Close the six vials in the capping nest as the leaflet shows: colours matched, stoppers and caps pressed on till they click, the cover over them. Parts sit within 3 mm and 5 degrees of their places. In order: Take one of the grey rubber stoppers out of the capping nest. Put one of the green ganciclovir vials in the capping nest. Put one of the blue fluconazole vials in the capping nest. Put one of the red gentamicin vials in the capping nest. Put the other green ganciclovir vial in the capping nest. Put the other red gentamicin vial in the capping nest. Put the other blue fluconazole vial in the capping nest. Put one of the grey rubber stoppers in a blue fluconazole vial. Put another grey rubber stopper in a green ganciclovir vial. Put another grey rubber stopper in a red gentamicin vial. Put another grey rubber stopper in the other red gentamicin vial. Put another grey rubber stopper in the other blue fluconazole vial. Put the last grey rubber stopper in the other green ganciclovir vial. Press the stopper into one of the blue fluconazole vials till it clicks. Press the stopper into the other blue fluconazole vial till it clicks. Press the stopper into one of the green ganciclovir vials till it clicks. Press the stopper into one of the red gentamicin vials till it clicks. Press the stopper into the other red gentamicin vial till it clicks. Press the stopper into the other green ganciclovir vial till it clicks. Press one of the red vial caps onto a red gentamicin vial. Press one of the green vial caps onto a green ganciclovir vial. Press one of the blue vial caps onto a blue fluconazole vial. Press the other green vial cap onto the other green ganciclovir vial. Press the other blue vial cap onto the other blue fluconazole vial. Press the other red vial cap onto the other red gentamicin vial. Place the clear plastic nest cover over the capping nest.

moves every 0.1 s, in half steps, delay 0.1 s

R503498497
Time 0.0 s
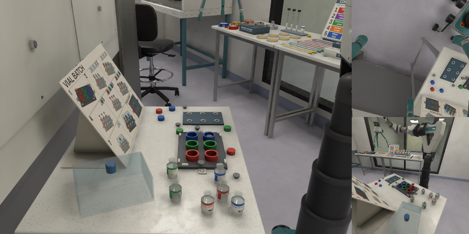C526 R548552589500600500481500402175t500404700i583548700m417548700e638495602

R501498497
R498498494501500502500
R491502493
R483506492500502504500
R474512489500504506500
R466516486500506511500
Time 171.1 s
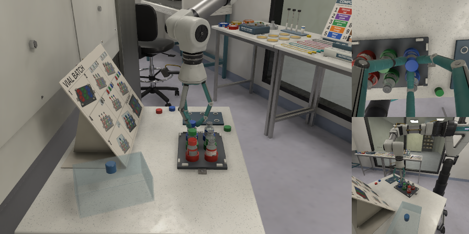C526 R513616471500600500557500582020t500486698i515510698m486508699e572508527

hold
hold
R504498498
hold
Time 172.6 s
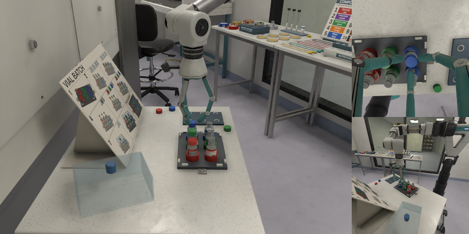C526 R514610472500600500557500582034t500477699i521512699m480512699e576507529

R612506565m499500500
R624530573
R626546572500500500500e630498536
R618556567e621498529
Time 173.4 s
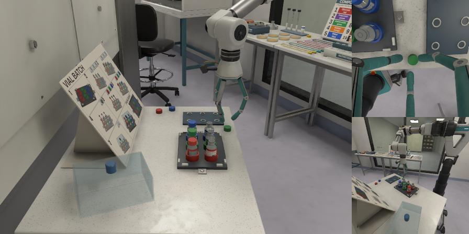C526 R544621490500600500557500582035t500476699i520512699m479512699e606506538

hold
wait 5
R501498497
R500498496
hold
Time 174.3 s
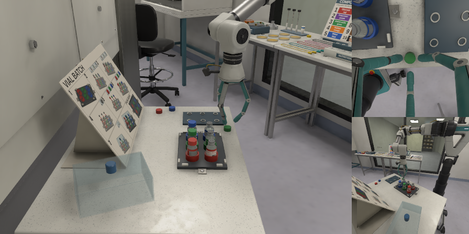C526 R545622490500600500557500582035t500476699i520512699m479512699e606506538

R501498497
hold
hold
R502516499
R501532497
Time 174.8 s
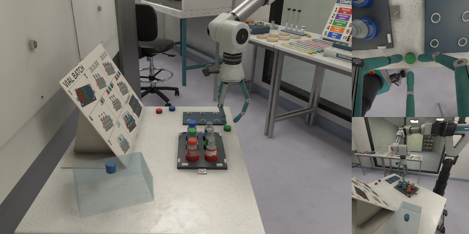C526 R545622490500600500557500582035t500476699i520512699m479512699e606506538

R503544497
R503540497
R504526498
R502512499
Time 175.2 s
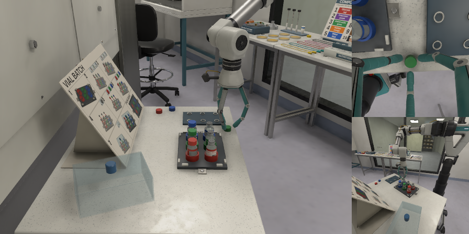C526 R545628490500600500557500582035t500476699i520512699m479512699e602506538

hold
hold
hold
Rt500502500i499499500m502499500
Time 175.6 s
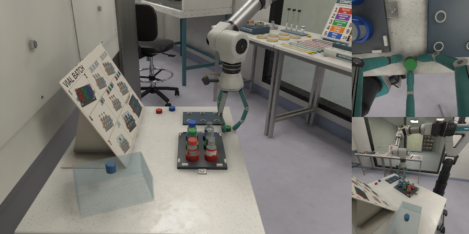C526 R545630490500600500557500582034t500477699i520512699m480512699e601506538

Rt500504500i497498500m504498500
hold
Rt500504500i497498500m504498500
Rt500504500i497498500m504498500
Ri497498500m504498500
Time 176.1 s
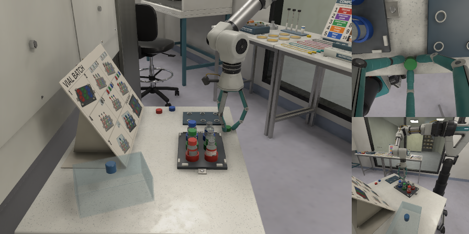C526 R545630490500600500557500582025t500481699i517510699m484509699e601506538

Rt500499500i497498500m504497500
Rt500503499i495498499m505497498
Rt500510497i488493496m513493495
Rt500517494i481490492m519489491
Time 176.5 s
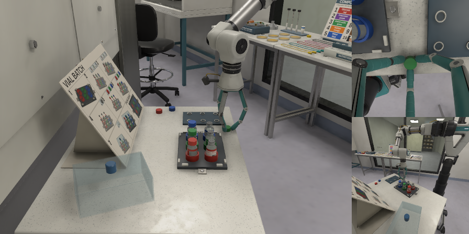C526 R545630490500600500557500582022t500483699i516508699m486508699e601506538

R501494497i480489492m520488492
R500468496m519488492
R496440486i480489492
R482412462e516504502
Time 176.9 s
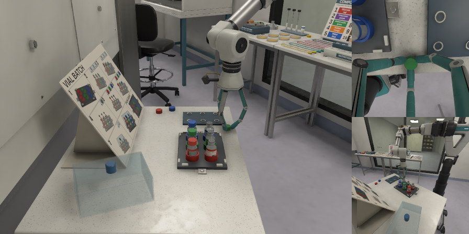C526 R545627490500600500557500582020t500484698i515508699m487508699e603506538

R467400433t500514496
R448408403
R437426383
R430444371
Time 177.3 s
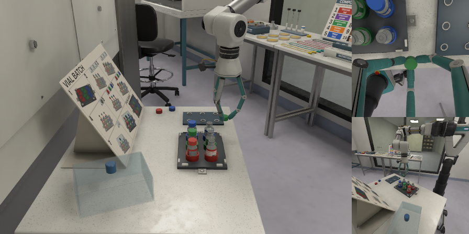C526 R538613478500600500557500582020t500484698i515508699m487508699e596507536

R432460370
R442480388
R457500414
R475508446498500501500
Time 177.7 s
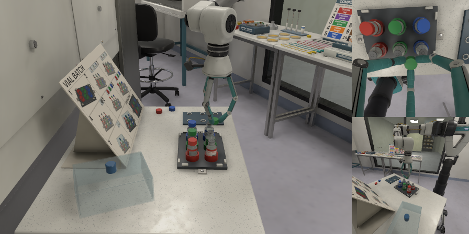C526 R528609460500600501557499582020t500484698i515508699m487508699e575507529

hold
hold
hold
hold
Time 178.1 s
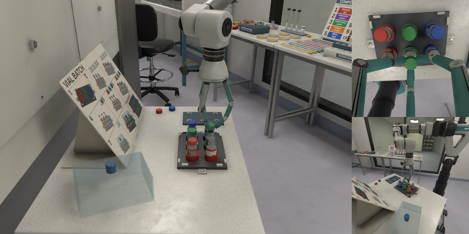C526 R526610457500600500557500582020t500484698i515508699m487508699e572507527

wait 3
R504496500
Rm518487492
hold
R504498498
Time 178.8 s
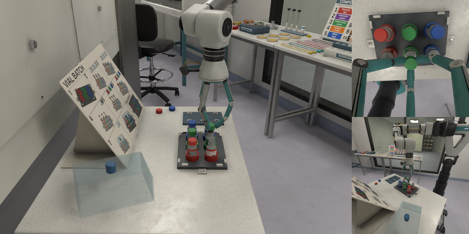C526 R526610457500600500557500582020t500484698i515508699m487508699e572507527

hold
hold
R504506498
R503514497
R503522497
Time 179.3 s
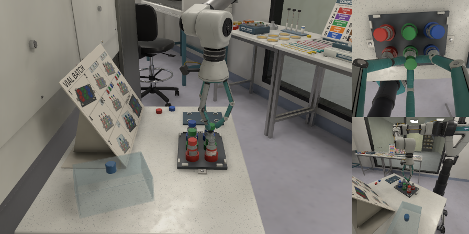C526 R527610457500600500557500582020t500484698i515508699m486508699e572507527

R503526497
R504530498
R504532498
R504526498
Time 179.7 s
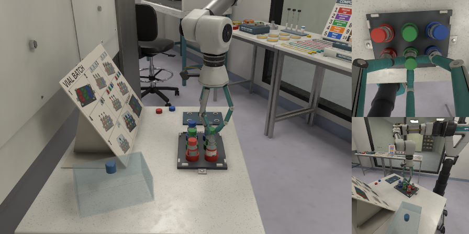C526 R527615457500600500557500582020t500484698i515508699m486508699e570508526

hold
R504506500
R504494500t500514496i481488492m519490493
hold
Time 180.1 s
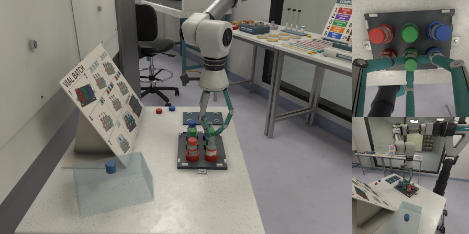C526 R527616456500600500557500582020t500484698i515509699m486507699e570508526

hold
hold
hold
R502494499t500507498i490494497m510495497
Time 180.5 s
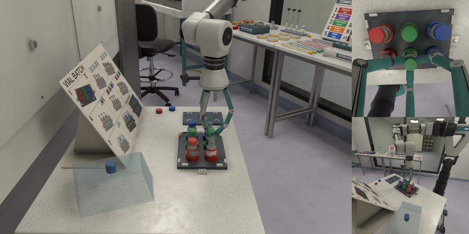C526 R527616457500600500557500582020t500484699i515508699m486507699e571508526

Rt500499500i500500501m500499500
R502494499i501500500m499500500
Rt500498500i501501500m499501500
Rt500498500i501501499m499501500
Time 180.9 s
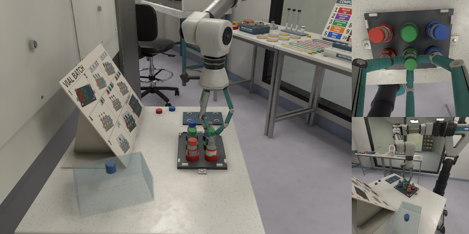C526 R527615457500600500557500582023t500482699i516509700m485508699e571508526

R503490497t500498500i502501500m498501500
R502462499t500497500i503502500m497501500
R499434507m496502500
R483432546t500498500m497503500
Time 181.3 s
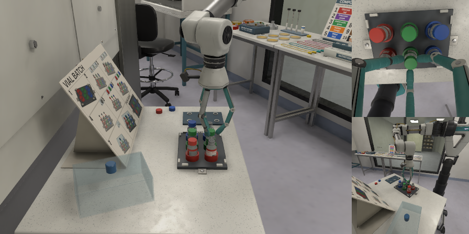C526 R527614457500600500557500582028t500479699i518510699m483509700e571508526

R467452590t500498500m498502500
R451484630i501500500
R443508648
R441524653
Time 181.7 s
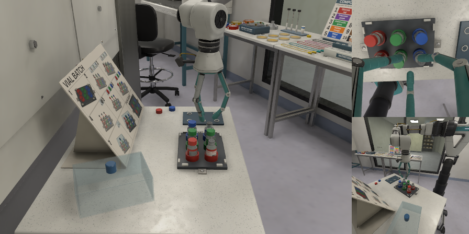C526 R521606470500600499557500582034t500476699i520512699m480511700e582506532

R442530655
R442530655
R442530655503500501500t500500501
R440530656
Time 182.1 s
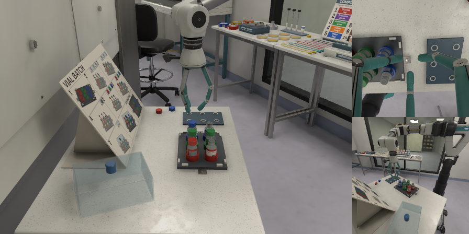C526 R512611494501600499557500582034t500476699i520511699m480511700e586506533

R441532653
R440534651
R444536645
R454536622
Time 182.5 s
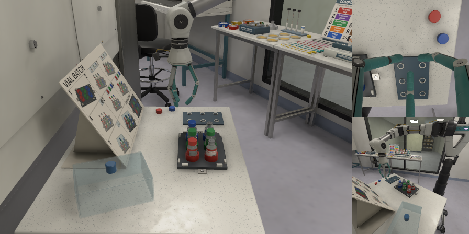C526 R502616518501600499557500582034t500476700i520511699m480511700e582508532

R467534590e457512481
R481524553e468506485
hold
hold
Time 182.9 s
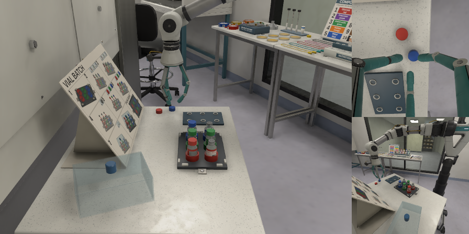C526 R496622533501600500557500582034t500476700i520511699m480511700e577509529

hold
hold
hold
hold
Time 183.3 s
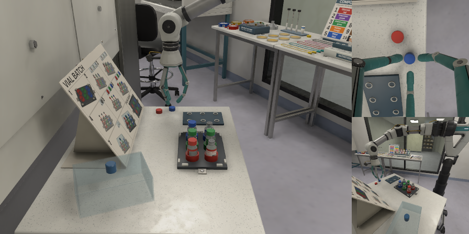C526 R496622533500600500557500582034t500476700i520511699m480511700e577509529

hold
R505496496
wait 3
R503514497
R505530496
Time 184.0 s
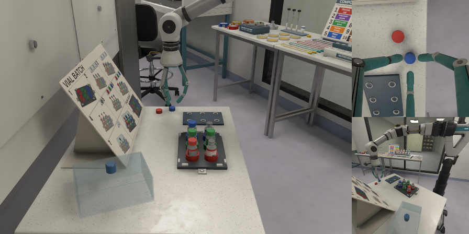C526 R496623533500600500557500582034t500476700i520511699m480511700e577509529

R505542496
R503538497
R503526497
hold
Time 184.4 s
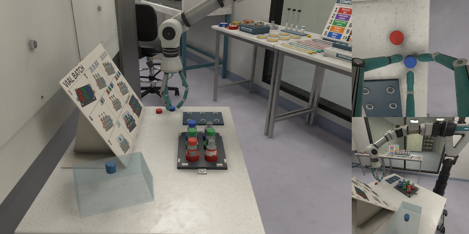C526 R496629533500600500557500582034t500476700i520511699m480511700e574510528

hold
hold
hold
Rt500504500i498499500m503499500
Rt500506500i496498500m505498500
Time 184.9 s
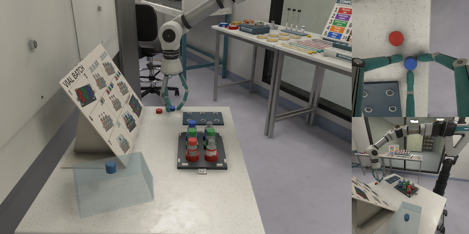C526 R496630533500600500557500582033t500477700i520511699m480511700e574511528

Rt500506500
Rt500506500i496498500m504497500
Rt500506500i496498500m504497500
Rt500501499i496498500m500499500
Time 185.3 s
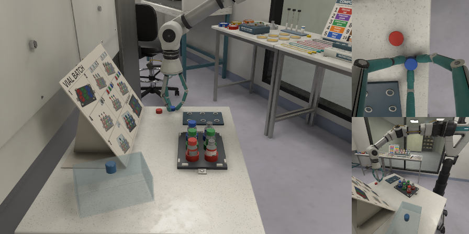C526 R496630533500600500557500582023t500484700i516510700m485509700e574511528

Rt500506497i493496497m508495497
Rt500513495i486491494m516491493
R505490496t500518493i480488491m523488490
R507464491t500517494m521488491
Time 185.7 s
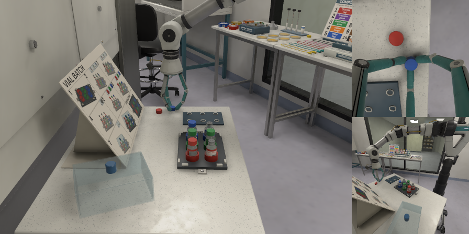C526 R496630533500600500557500582020t500485699i515509699m486509699e574511528

R512434477
R528416447t500515495m520487491
R545414411
R562428380
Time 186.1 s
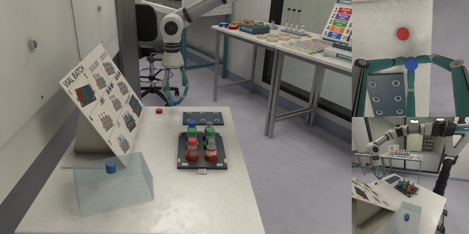C526 R499620527500600500557500582020t500486698i515509699m486509699e581508531

R570446364
R575460355
R577468352
R576470351
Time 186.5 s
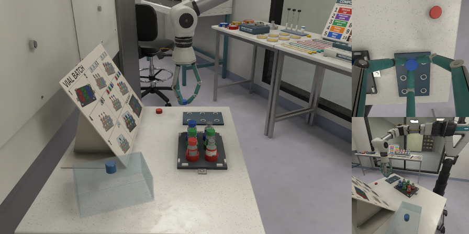C526 R510612505499600501557500582020t500486698i515509699m486509699e588506534

R577472352
R576474351
R574478356
R563490378
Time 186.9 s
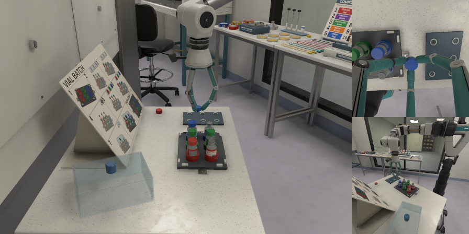C526 R521609482500600501557500582020t500486698i515509699m486509699e587506534

R550502407
R530506444
R516504471
Ri479488491
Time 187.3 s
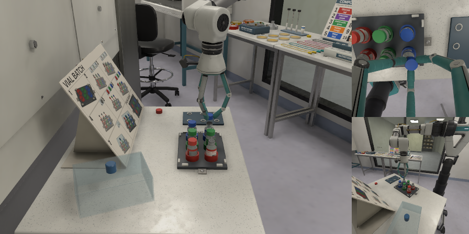C526 R527609471500600501557499582020t500486698i515509699m486509699e583506532

hold
hold
hold
hold
hold
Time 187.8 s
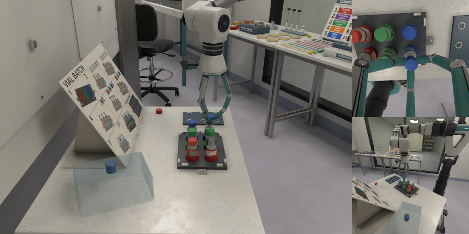C526 R527610471500600500557500582020t500486698i515509699m486509699e583507532

hold
R502498499
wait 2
R501506497
R500514496t500514496m521487491
R502522495
R502526495
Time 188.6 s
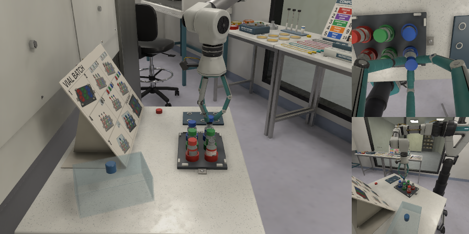C526 R527612471500600500557500582020t500485699i515509699m486508699e582507532

R503530497
R502532499
R502526499
Rt500515495i480488492m521489492
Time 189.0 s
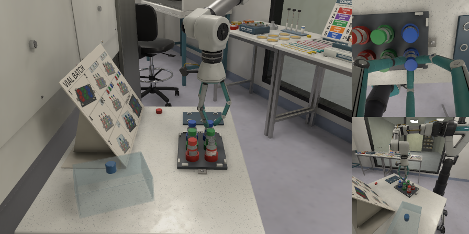C526 R527615470500600500557500582020t500485699i514509698m486508699e581507531

R502506499
R502496499
hold
hold
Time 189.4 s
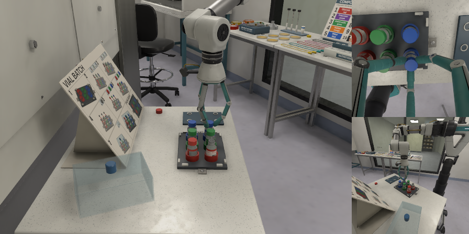C526 R527615470500600500557500582020t500485699i515509698m486509699e581508531

hold
R504498498
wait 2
R502496499t500507498i490494496m511494496
R502494499t500501500i499500500m500500501
Rt500499500i501500500m499500500
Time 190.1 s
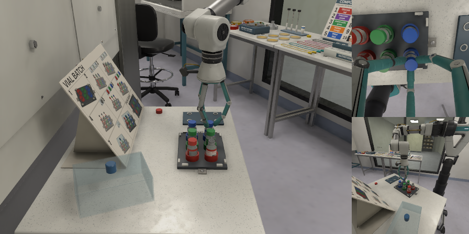C526 R527615470500600500557500582020t500485699i515509698m486509699e581507531

Rt500498500i501501500m499501500
Ri501501499m499501499
R504490498t500498500i502501500m498501500
R502462499t500495500i504502500m496502500
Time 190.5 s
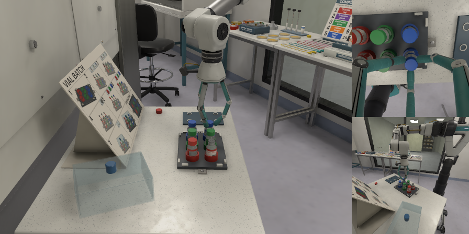C526 R527615470500600500557500582025t500483699i517511698m484510699e581507531

R495434509t500494500i504502501
R468434542i502501501
R441456581
R416490614
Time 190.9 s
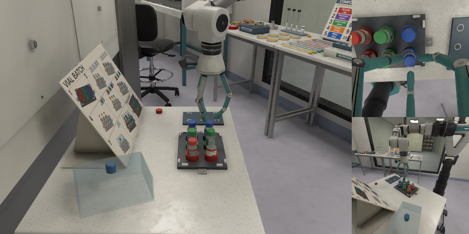C526 R524607473500600500557500582035t500477699i521512699m480512699e584506533

R403516630
R401530635
R399536636
R401536635
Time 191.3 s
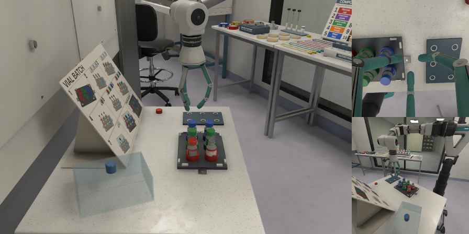C526 R511608490501600500557500582035t500477699i520512699m480512699e584506533

R399536636
R401540635
R405542629502500504500e429524461
R422542607
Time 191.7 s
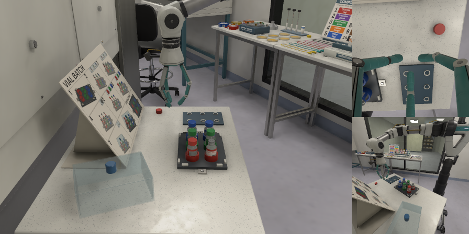C526 R493616514501600499557500582035t500477699i520512699m480512699e574510528

R440538580
R464526548
hold
hold
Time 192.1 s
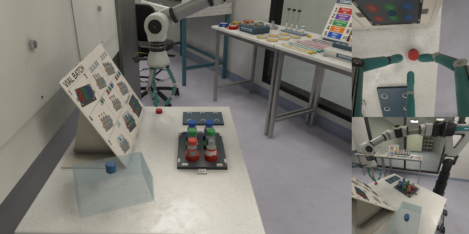C526 R484622527501600500557500582035t500477699i520512699m480512699e566513523

hold
hold
hold
hold
